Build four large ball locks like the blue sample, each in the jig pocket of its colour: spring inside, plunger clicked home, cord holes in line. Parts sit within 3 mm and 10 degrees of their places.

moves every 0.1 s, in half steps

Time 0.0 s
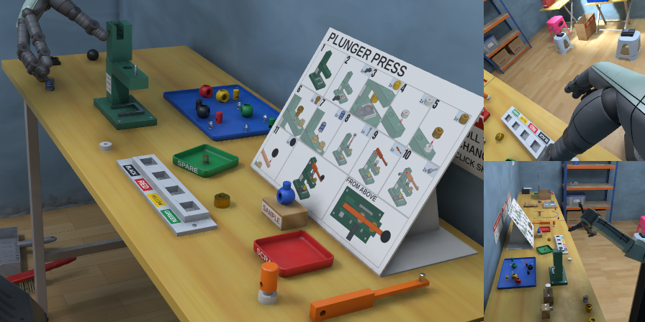C523 R427600604569561461438522425115t519487648i527625649m505626650r484626645e325593664

hold
Rm500498500
Ri497500500m500477498r500488501
Ri495500500m501448482r500451492
Ri493500499m502437455r502430465
Rm502456450r503442438
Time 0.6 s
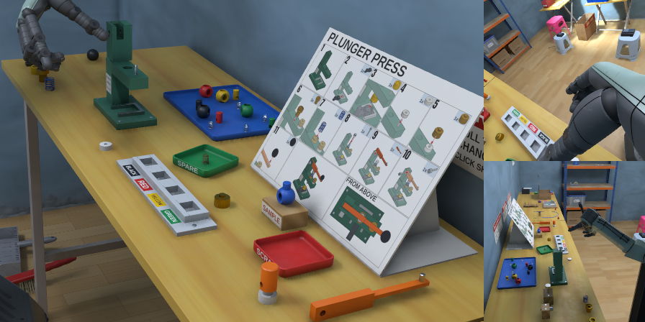C523 R427600604569561462438522425098t519487648i523624649m506583639r483589642e325593664

Rm502482466r503475446
Rr501496472
Rm500498492r500500492
Ri500501500m500499494
R505502503t500503501i500497500m500500496r500500499
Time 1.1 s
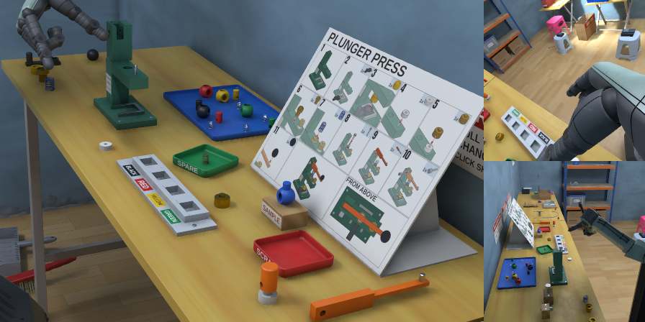C523 R427600604569561462438522425081t520487647i520621650m508552591r487548580e325593664

R510506511502498502500t500507501i500493500
R524510525503494506500t500510501i500491500
R540514539505492507500t500511500i500491500
R556512551503490510500t500510500i500490500
R569502559501488510500t500510500i500490500
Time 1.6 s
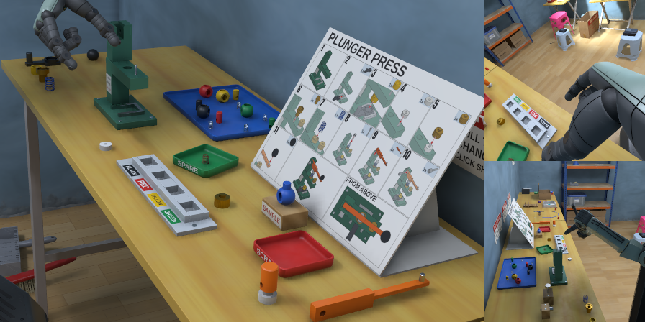C523 R435603612568565467441521422060t520501649i520607650m508553589r487548580e332593662

R578492564497484508500t500510500i500490500
R580482563495482505500t500511500i500490500
R580480561494482503500t500511500i500489500
R578482562494482503500t500510500i500489500
R578488564494480503500t500510500i500495500
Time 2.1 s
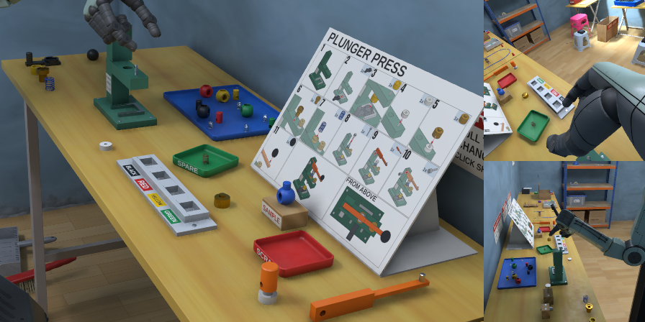C523 R457599630569568474453514413035t520518649i520590650m508553589r487548580e351592664

R578494565496478503500t500509500i500495500
R574504568499478506500t500501500i500496500
R573514570499478510500t500504499i500491499m500500497r500500497
R564530567500478516500t500501500i500499500m500500501r501500500
R551546559501482524500i500499500m500500501r500500501
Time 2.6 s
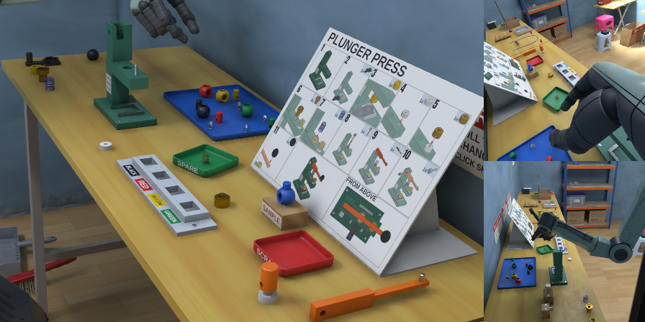C523 R477603649566573485470508405023t520526648i520582650m508552588r487548578e366589669

R533558548502486530500t500501500i500503500
R515566534505492534500
R501570524505496534500i499501500
R492572517505498534500
R487570510505498534500
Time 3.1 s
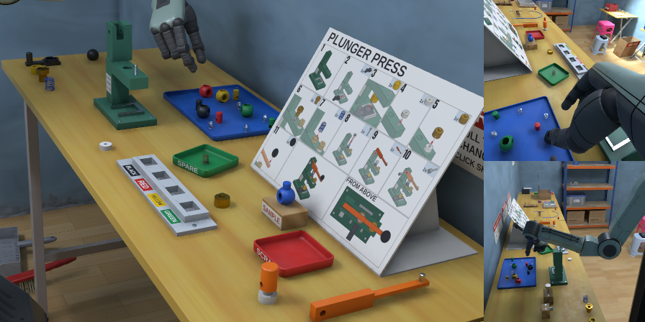C523 R480622659542590491475503403023t520526648i520585650m508552589r487548580e378584673

R486566504505498532500
R488552502503498522500
R492532499502498512500
R493516497501498506500
R496506499500498502500
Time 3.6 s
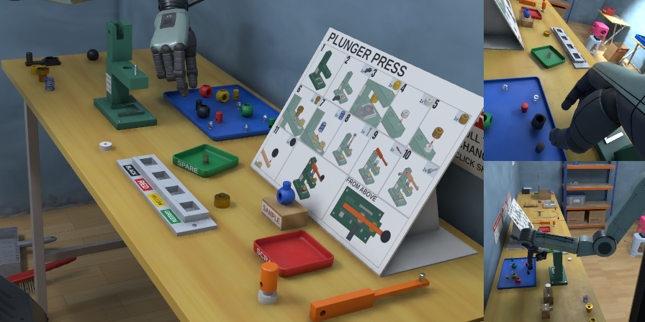C523 R476634659525597494476500403023t520527648i520585650m508552589r487548580e382582673

hold
hold
R502500500
R510500497500500498500
R520500495499502494500
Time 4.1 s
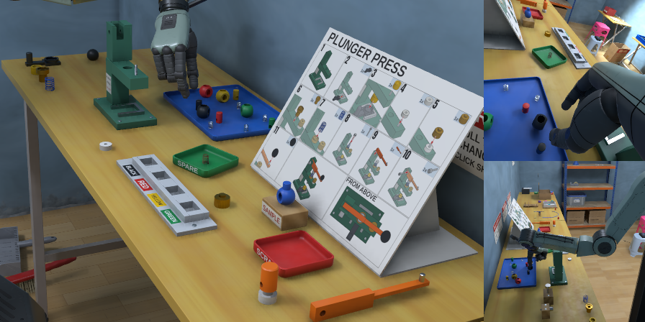C523 R478634659526596494476500403023t520527648i520585650m508552589r487548580e382582673

R531508493497502490500
R539520490496502488500
R529534492499502490500
R512546496
R502540500500500498500
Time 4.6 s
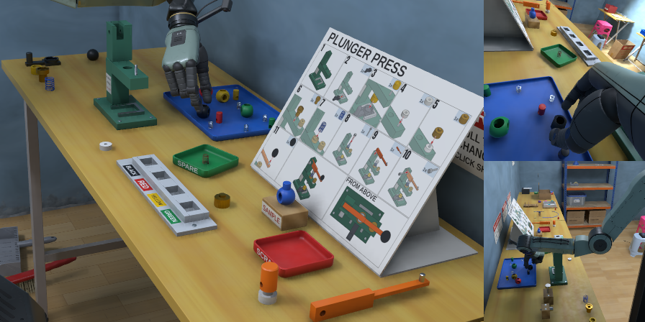C523 R485643657532594492475500403023t520527648i520585650m508552589r487548580e386579674

R500526502
R498512502
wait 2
R500500500
Rt499501500i500498500
Rt500505500i501495500
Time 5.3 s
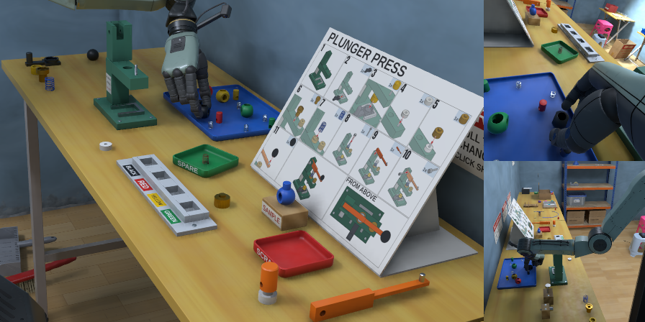C523 R485645657533594492475500403023t520527648i520585650m508552589r487548580e387579674

Rt500508500i501492500
Rt500510500i501495500
Rt499503500i500495500
Rt500500499i500497499
Rt501503499i501492498m500500498r500500497
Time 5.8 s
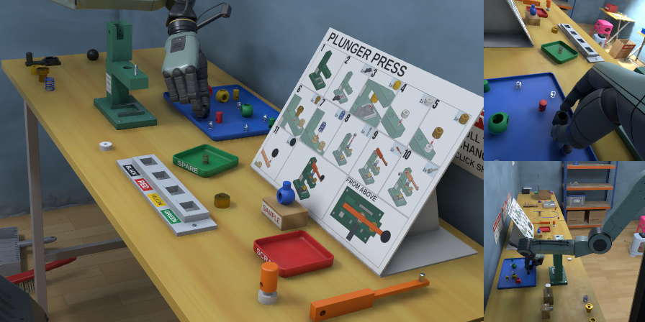C523 R485645657533594492475500403014t519533649i520580651m508552589r487548580e387579674

Rt501509498i501490497m500500496r500500496
R500498500t501510498
R500490500t501511498i501491498m500500496r500500497
R500478498500500498500m500500496r500500497
R495458497497498490500m500500496r500500497
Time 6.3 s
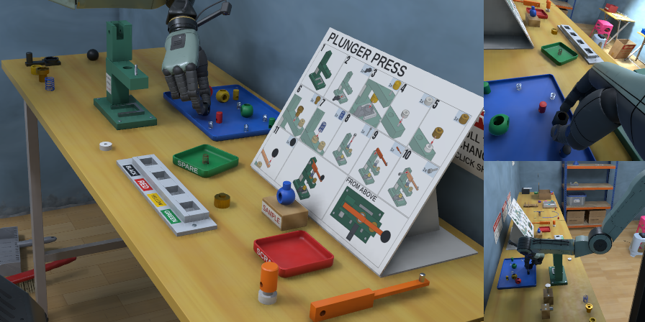C523 R485643657534594492475500403013t520533649i520578650m508553584r487549574e386580674

R493442491495496480500m500500496r500501497
R490430485494492473500m500500496r500501497
R489422479493490469500
R490422471493488469500m500500497r500501497
R491424463493486469500
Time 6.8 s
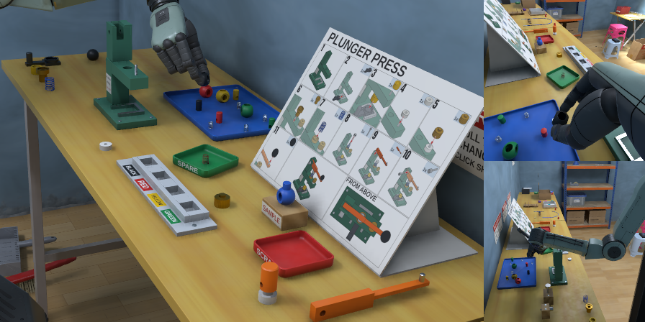C523 R483623653555583491483501401013t520533649i520578650m508553578r487550570e370587670

R491430451494482471500m500501498r500501498
R493440434496476474500
R494456418500472484500
R493470406499470492500
R488488401498470498500
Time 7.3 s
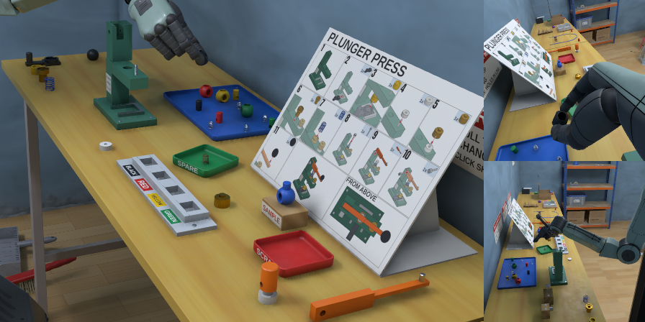C523 R482609634570572505506500400014t520533649i520578650m508554576r487551568e354592662

R479506400498472502500
R468522406499474506500
R457532413497478508500
R450540418495480511500
R448544423495482511500
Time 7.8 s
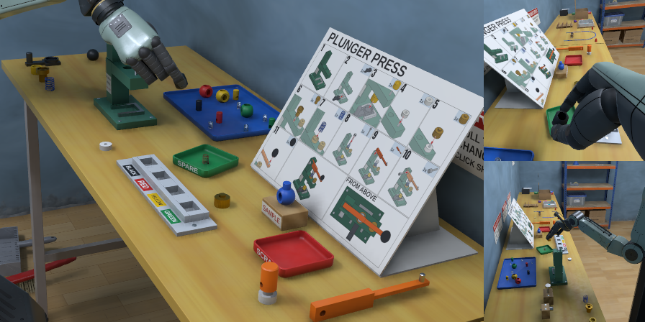C523 R472615610561577520530500405014t520533649i520578650m508554576r487551568e347593658

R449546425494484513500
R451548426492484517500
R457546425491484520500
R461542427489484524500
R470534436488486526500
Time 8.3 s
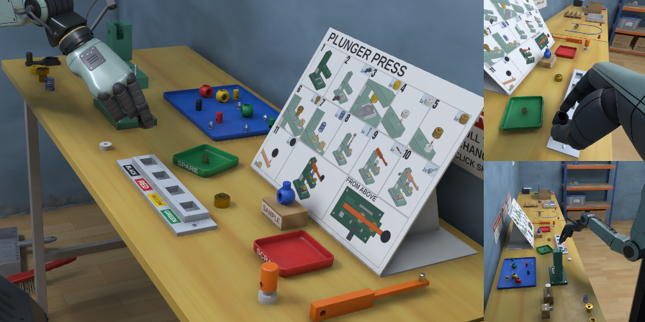C523 R459628590544587523545500411014t520533649i520578650m508554576r487551568e348592653

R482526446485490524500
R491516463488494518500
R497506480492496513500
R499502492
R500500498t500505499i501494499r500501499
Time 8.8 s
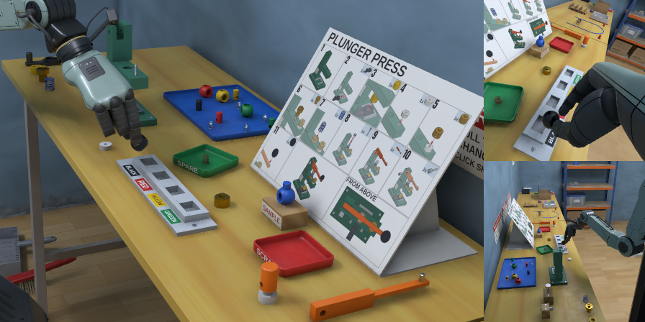C523 R456633581530594517551500414001t521542647i522570648m508554576r487551568e353591648

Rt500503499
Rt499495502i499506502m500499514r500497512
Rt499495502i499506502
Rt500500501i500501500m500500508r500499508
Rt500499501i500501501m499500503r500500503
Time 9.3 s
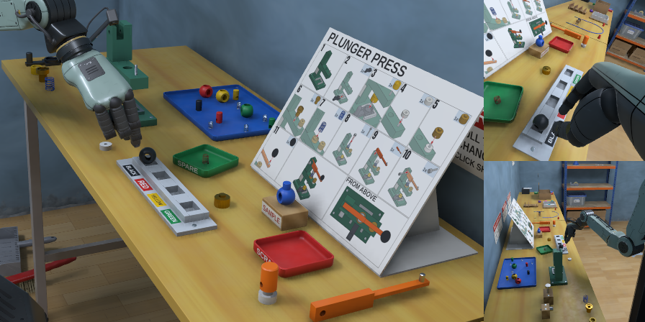C523 R456633581530594517550500414004t520539648i521572649m508552589r487548579e353591648

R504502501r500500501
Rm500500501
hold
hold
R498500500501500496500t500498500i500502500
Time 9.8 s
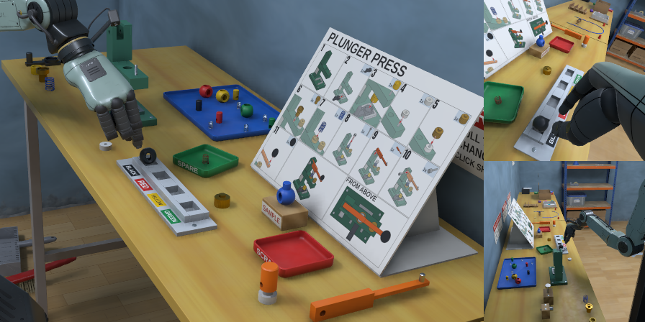C523 R456633581530594517550500414006t520538649i521574651m508552589r487548580e354591648

R496500499505502491500t500494500i499506500
R490500497508504487500t500491500i499509500
R488500498511506480500t500490500i498510500
R485502496514508474500t500491500i499509500
R483504496516508469500
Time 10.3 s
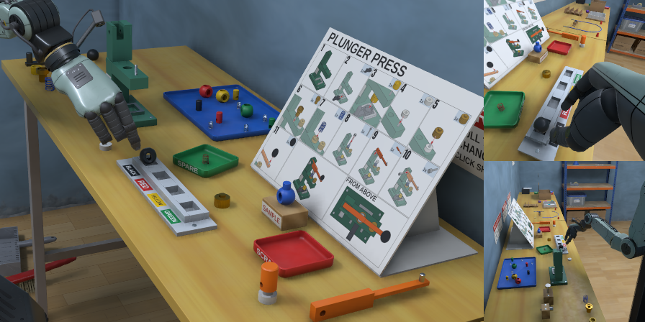C523 R454633581544586524547500412023t520527649i520585651m508552590r487548580e349592651

R484504498516508469500
R484504498514508470500
R483504496514508470500
R484506498514508470500
R486504498512508472500
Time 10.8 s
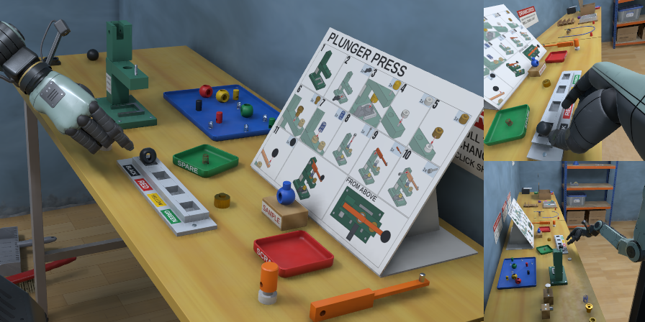C523 R451633580569566530540500408027t519524649i520588651m508552590r487548580e342593655

R488504498510506474500
R490502499507504481500
R494502499505504489500
hold
hold
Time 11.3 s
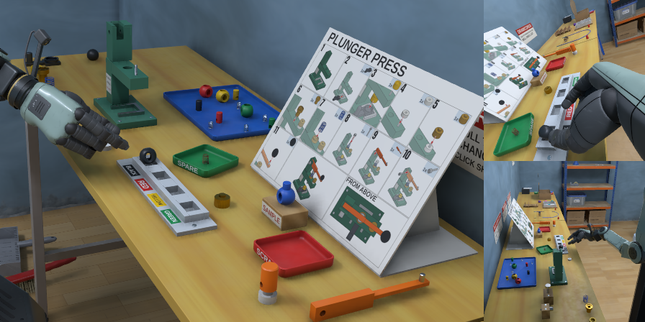C523 R449633580579553531536500407027t519524649i520588651m508552590r487548580e340593657

R500502502
hold
hold
hold
R509502505
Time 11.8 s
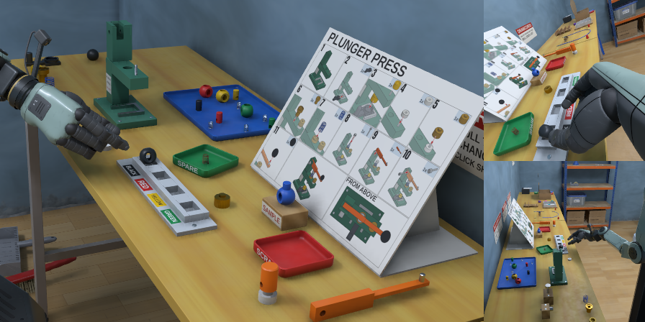C523 R450633580579554531536500407027t519524649i520588651m508552590r487548580e340593657

R520508509
R534516513
R547524519502502498500
R547530519
R539530517500502500500
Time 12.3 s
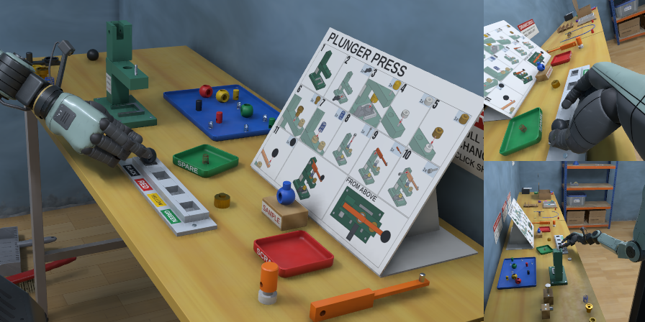C523 R460639584579553531536500407027t519524649i520588651m508552590r487548580e343593655

R522526509
R507522503
R500512500
hold
hold
Rt500504500i500496500
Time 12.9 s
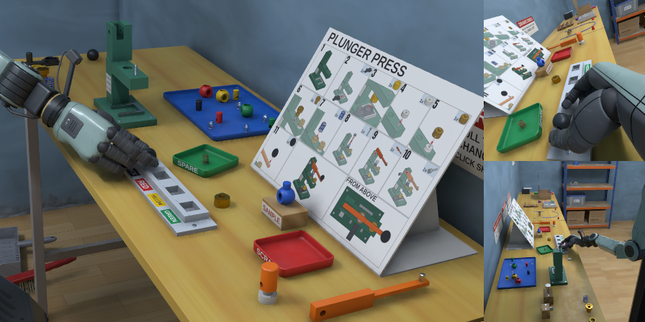C523 R462643585579553530535500406027t519524649i520588651m508552590r487548580e345592653

Rt500508500i500493500
Rt500511500i501490500
Rt500507500
Rt500505500i501492500
Rt500501499i500497499
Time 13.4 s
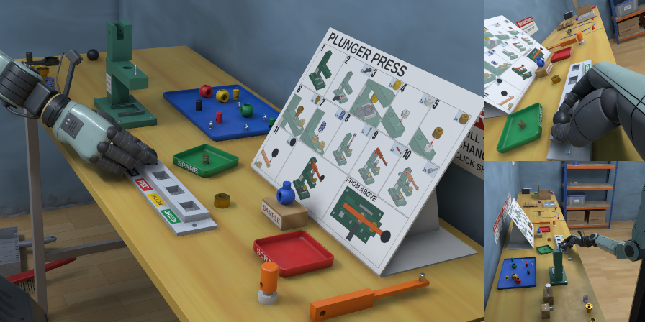C523 R462643585579553530535500406010t520535649i521576651m508552589r487548580e345592653

Rt500505499i500494499m500500499r500500499
Rt500509498i501491498m500500496r500500497
Rt500506499i501494499r500500496
Rt501506499i501494499m500500496r500500496
R500498500m500500496r500500497
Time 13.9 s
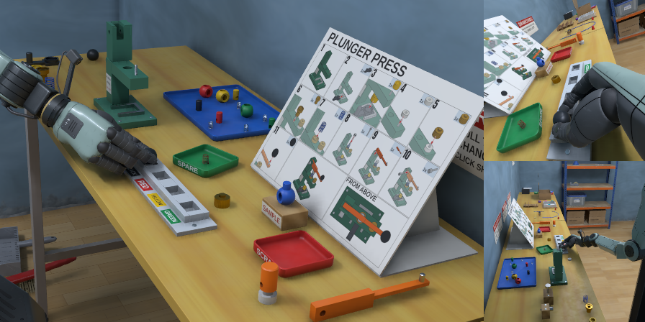C523 R462643585579553530535500406008t519537649i521574651m508553585r487548575e345592653

R500492500499500504500i501494498m500500496r500500497
R502486502495500509500t501504499i501495498m500500496r500501497
R504486501494498515500i501496499m500500498
R504490501493498521500i500496499r500501500
R504490499490498528500t501506498i500494498r500501500
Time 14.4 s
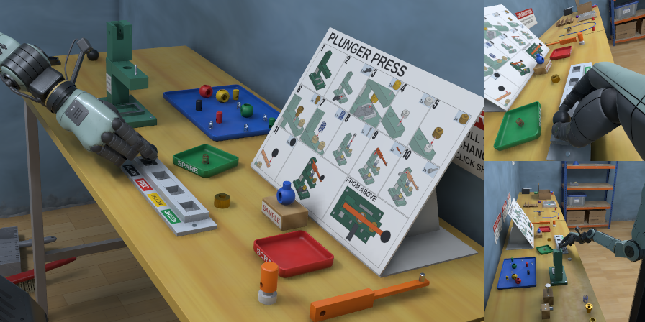C523 R462641585571565528536500407008t519537649i521575650m508553581r487549572e345592654

R504492501486498532500t501507498i501492498m500500499r500501499
R506494501487498534500t501508498i501492498m500501498r500501497
R506496501487498534500i501491498m500501497r500501497
R506494501485496535500t501509498m500501497r500501497
R506496501485496535500t501510498i501490497
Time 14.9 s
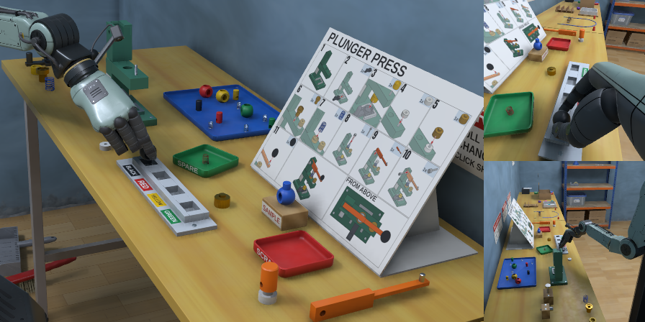C523 R463640585546587519538500408008t519537648i521574650m508554577r487551568e350592652

R508496503487498534500m500500498
R508496503487498534500t501509498
R508496503485496535500i501492498
R507498503485496535500t501508498
R507498503487498534500t501507498i501493498
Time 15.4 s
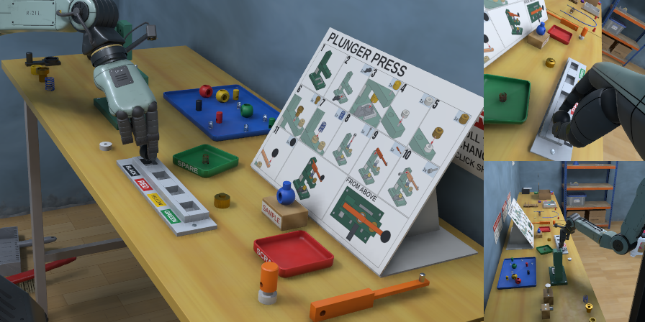C523 R463640585516599507540500408008t519537648i521574650m508554576r487551568e361589648

R508498503487498534500t501506499i501494498
R509498505485496535500m500500501
R509500505485496535500t501507498i501493498
R508500503484498533500t501507498
R508500503484498533500t501506498i501494498
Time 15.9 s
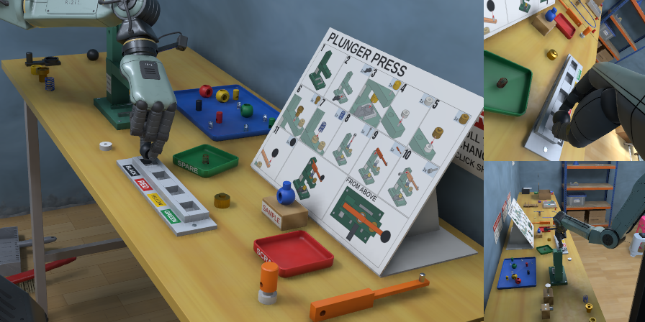C523 R464640585484598492542500409008t519537648i521574650m508554577r487551568e375584647

R507502505484498533500t501504499i501496499m500500501r500500501
R507502505484498533500i501495499m500499503r500499502
R507502503485496535500r500499503
R508502503485496535500
R508504503486498530500m500500501
